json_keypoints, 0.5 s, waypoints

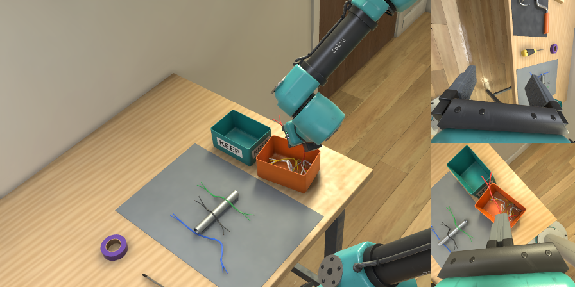R 593 -97 974, 27 -55 -79, -89 -46 3, 0. L 546 382 967, 65 8 -76, 60 -67 44, 94. Camera 502 836 1879, 22 -68 -70, -97 -20 -11
{"right": {"points": [561.3, -31.1, 1069.2, 602.1, -92.7, 974.1, 584.4, -102.0, 974.6]}, "left": {"points": [468.3, 373.3, 1057.6, 580.2, 344.4, 992.2, 512.1, 420.5, 941.5]}}

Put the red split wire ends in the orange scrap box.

{"right": {"points": [593.0, -89.4, 1049.3, 603.8, -91.1, 929.4, 586.8, -101.7, 929.7]}, "left": {"points": [468.3, 373.2, 1057.7, 580.3, 344.5, 992.3, 512.1, 420.5, 941.6]}}
